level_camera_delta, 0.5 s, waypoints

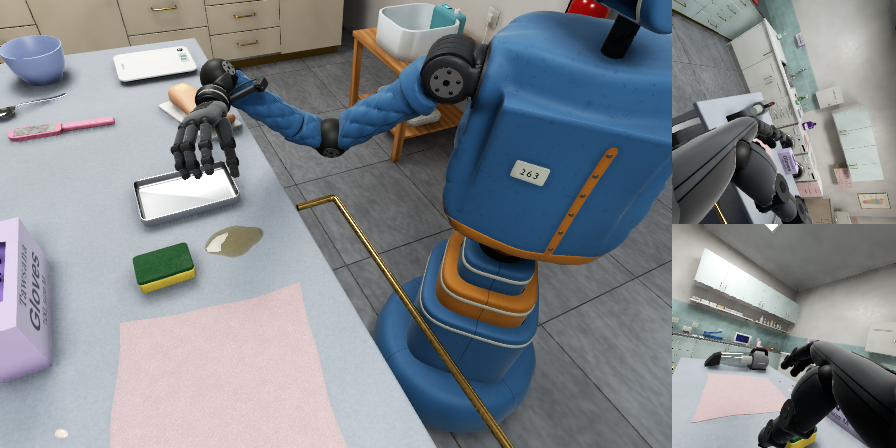R -179 482 588, 26 68 -69, -32 -61 -73, 84, tips 17 -4 124, 28 97 125, 6 97 125, -17 97 121. L 386 237 262, -84 -16 51, 53 -40 75, 96, tips 17 13 122, 29 -106 124, 6 -107 125, -18 -107 121. Camera 1514, 4 72 69, 100 -5 0

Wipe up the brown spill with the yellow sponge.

R470528456525480558499t500501500i500500499m500499500r500500500 L500500500500500500500
